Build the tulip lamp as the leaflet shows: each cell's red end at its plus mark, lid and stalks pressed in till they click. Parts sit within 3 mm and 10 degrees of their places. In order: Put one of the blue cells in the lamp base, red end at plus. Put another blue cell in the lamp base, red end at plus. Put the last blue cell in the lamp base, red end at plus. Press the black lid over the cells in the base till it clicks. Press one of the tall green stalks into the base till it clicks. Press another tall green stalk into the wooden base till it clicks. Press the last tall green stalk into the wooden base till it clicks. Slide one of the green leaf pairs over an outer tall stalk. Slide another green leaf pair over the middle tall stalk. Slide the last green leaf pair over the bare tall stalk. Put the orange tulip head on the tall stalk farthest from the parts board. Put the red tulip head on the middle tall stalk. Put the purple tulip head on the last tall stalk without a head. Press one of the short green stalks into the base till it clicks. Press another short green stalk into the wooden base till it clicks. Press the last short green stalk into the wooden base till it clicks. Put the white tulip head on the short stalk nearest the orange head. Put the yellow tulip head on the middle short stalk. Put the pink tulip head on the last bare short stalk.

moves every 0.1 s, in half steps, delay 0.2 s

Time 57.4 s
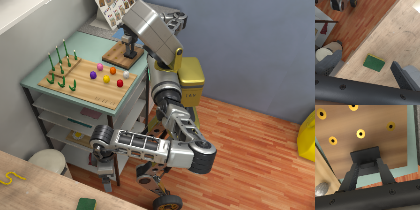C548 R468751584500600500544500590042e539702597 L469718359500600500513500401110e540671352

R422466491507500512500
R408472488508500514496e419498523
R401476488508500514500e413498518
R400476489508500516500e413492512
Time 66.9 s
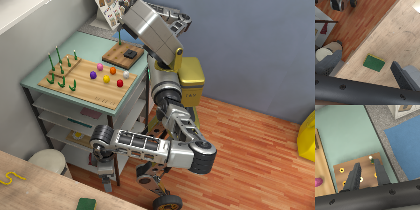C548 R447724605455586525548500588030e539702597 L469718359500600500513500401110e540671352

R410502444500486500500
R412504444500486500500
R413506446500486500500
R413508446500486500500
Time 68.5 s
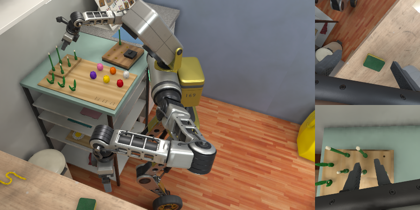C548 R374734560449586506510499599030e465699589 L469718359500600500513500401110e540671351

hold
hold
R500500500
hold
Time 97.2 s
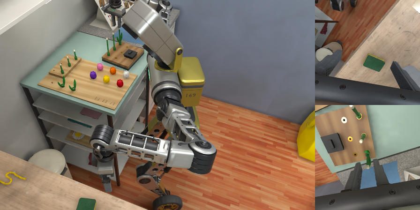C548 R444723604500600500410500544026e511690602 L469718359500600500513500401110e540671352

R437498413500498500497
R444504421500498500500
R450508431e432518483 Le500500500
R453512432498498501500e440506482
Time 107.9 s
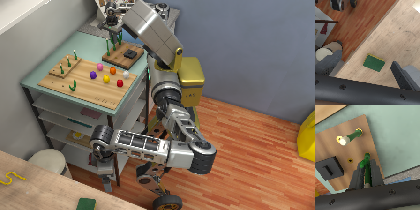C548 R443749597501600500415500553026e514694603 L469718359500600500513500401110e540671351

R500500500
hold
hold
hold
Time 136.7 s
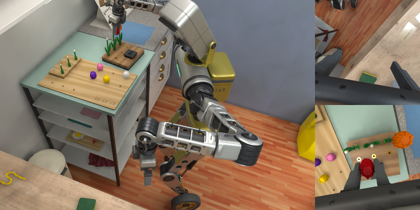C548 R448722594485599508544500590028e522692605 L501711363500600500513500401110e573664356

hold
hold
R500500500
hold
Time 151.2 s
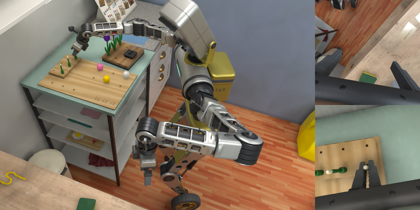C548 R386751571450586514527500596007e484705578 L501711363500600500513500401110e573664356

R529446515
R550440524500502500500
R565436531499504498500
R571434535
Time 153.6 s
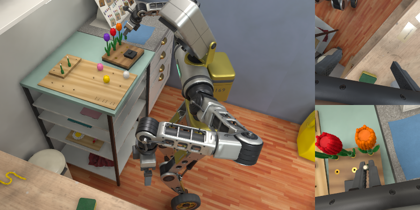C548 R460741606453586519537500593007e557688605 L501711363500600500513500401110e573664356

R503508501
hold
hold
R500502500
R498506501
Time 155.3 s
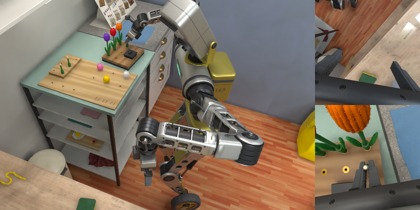C548 R461751606452585520537500593007e557687605 L501712363500600500513500401110e573663356

R500524500
R500522500
hold
hold
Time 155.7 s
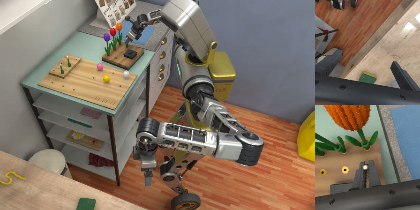C548 R461752606451585520537499593007e556687605 L501712363500600500513500401110e573663356

R500512500
R500504500497500497523
R500502500
hold
R499498498
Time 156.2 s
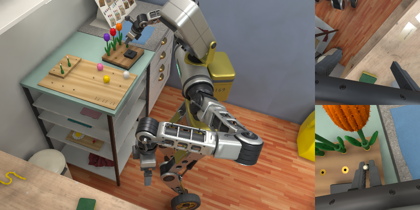C548 R460752606452586519537500593030e556688605 L501711363500600500513500401110e573664356

hold
hold
hold
R506492498
R511482496
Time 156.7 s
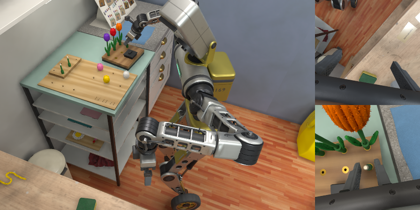C548 R460752606452586519537500593030e556687605 L501711363500600500513500401110e573663356

R516472496
R515466494
R510450486
R500434477500498500500e504506499
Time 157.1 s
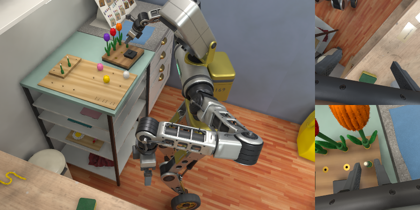C548 R463746605452586519537500593030e560687604 L501711363500600500513500401110e573663356

R476424471
R453422467500496500500
R443424464500496500500
R441426463500496500500
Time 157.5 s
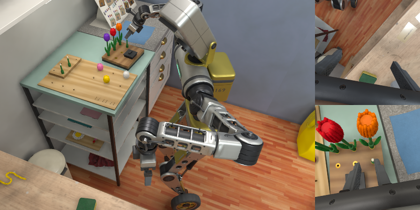C548 R460732600452586518536500593030e555688605 L501711363500600500513500401110e573664356

R435434459500496500500
R429446454500494500500
R421466451502494499500
R415486447502494499500
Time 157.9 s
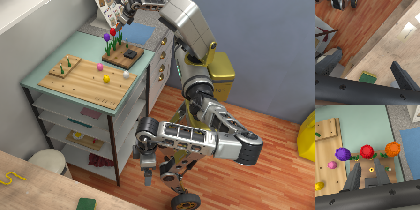C548 R444715590451586516532500595030e535690607 L501711363500600500513500401110e573664356

R412502444500494500500
R415514445501494502500e411508470
R419530450501494502500e427506470
R421542451501494502500
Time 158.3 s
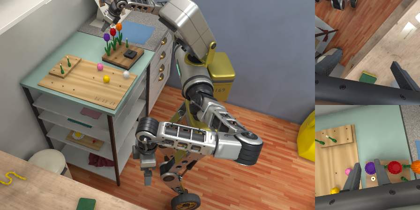C548 R425715578451586514527500596030e512693601 L501711363500600500513500401110e573663356

R424550452501496502500
R426554451501494502500
R426556453501494502500
R426556453500494500500
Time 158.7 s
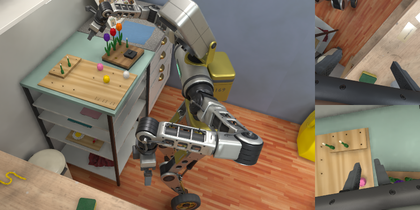C548 R410724568451586513524500597030e497696592 L501711363500600500513500401110e573664356

R426556453498494501500
R430554456499496503500
R444544466501496502500
R461530476
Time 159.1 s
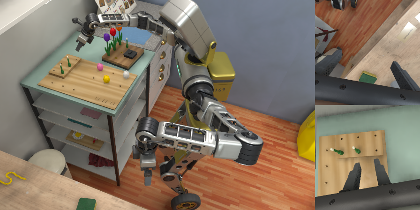C548 R392737556450586510520500598030e484701580 L501711363500600500513500401110e573663356

R479516491
hold
hold
R500500500
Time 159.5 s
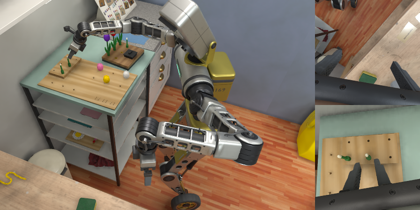C548 R387741553450586509518500598030e481702575 L501711363500600500513500401110e573663356

R498502501
R492514501
R484528502
R478538504
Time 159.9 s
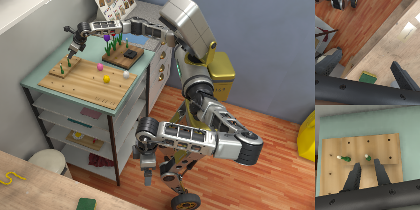C548 R386742553450586509518500598030e480703574 L501711363500600500513500401110e573663356

R477542507
R478538504
R484528502
R492516501
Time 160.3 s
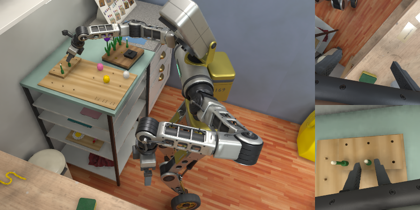C548 R382750554450586509518500598030e478705569 L501711363500600500513500401110e573663356

hold
hold
R500500500500500500470
hold
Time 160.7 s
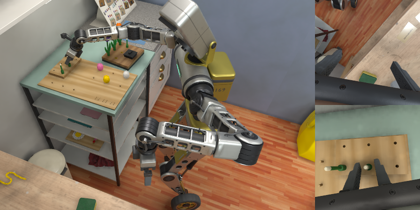C548 R380753554450586509518500598030e477706568 L501711363500600500513500401110e573663356

hold
hold
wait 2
R500490500
R500482500
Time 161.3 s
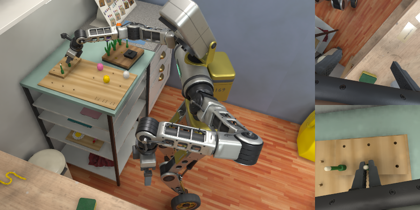C548 R380753554450586509518500598007e477706568 L501711363500600500513500401110e573663356

R500476500
R503472501
R514458508
R527446515
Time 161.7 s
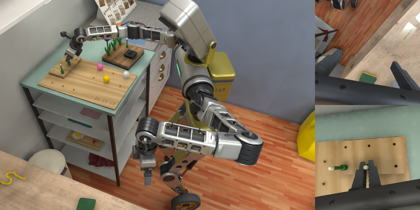C548 R380749554450586509518500598007e477704569 L501711363500600500513500401110e573663356

R549438526500502500500
R563436531500504500500
R569434536
R572436537499502498500
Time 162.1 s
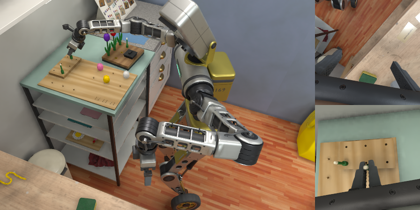C548 R390735560449585510520500598007e484700580 L501711363500600500513500401110e573663356

R572436537499504498500
R572436537
R572436537499504498500
R574438538
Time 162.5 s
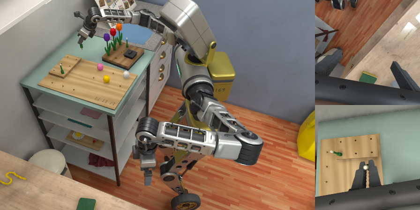C548 R404722567449586511522500598007e495695591 L501711363500600500513500401110e573663356

R574440538499502498500
R575444540500504500500
R580458542
R585474543499504498500
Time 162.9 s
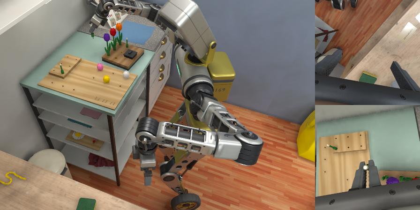C548 R420708575450586512524500597007e508692599 L501711363500600500513500401110e573663356

R583506543499504498500
R578538541
R567564534499502498500
R553580527e588496511
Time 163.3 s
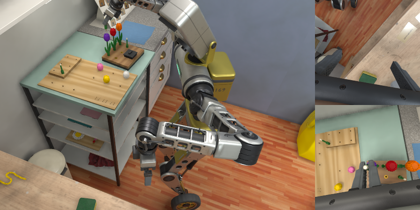C548 R439706584450586514527500596007e528690606 L501711363500600500513500401110e573664356

R538590520500502500500e572498504
R527596513e554498501
R521598511
R519594510
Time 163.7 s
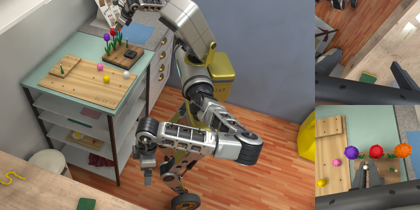C548 R450727590451586515528500596007e544689607 L501711363500600500513500401110e573664356

R513578506500502500500
R508554503
R505528502
R503508501
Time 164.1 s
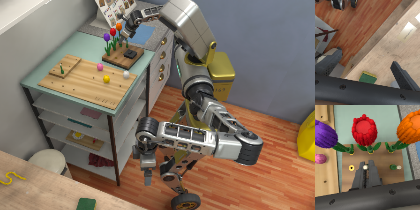C548 R453743591451586515529500596007e547688607 L501711363500600500513500401110e573664356

hold
hold
R500502500
R500506500
R499510498
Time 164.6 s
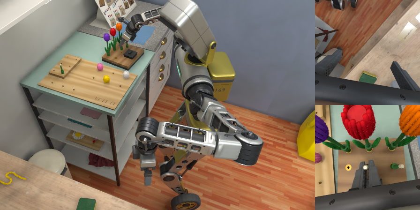C548 R453746591451586515529500596007e548688607 L501711363500600500513500401110e573664356

R499512498
R500512500
R500510500
R500512500
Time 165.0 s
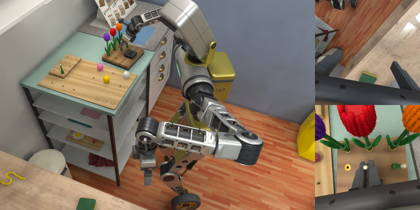C548 R453748591451586515529499596007e547688607 L501711363500600500513500401110e573664356

R500514500
R500516500
R500516500
R500516500
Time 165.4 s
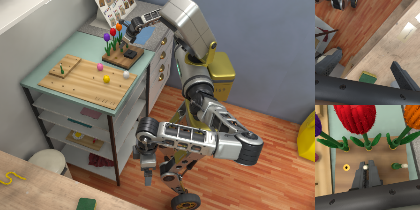C548 R453750591451586516529499596007e547688607 L501711363500600500513500401110e573664356

R500520500
R500524500
R500526500
R500522500
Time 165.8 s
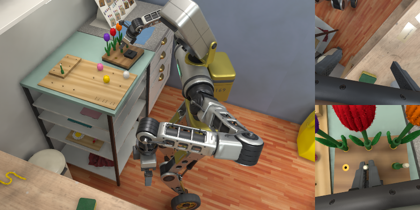C548 R453752591450585516529499596007e547688607 L501712363500600500513500401110e573664356

hold
hold
R500512500
R500502500497500497523
hold
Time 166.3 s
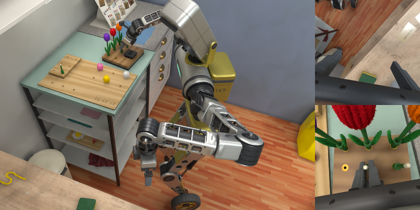C548 R453752591450585516529499596007e546688607 L501712363500600500513500401110e573664356

hold
hold
R500498500
hold
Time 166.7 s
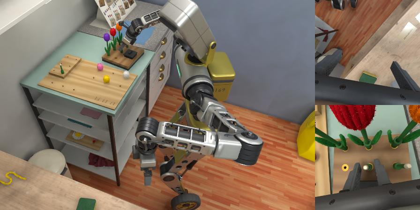C548 R453752591451586515529500596030e546688607 L501711363500600500513500401110e573664356

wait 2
R504492499
R510482498
R516472496
R517466494e523500498
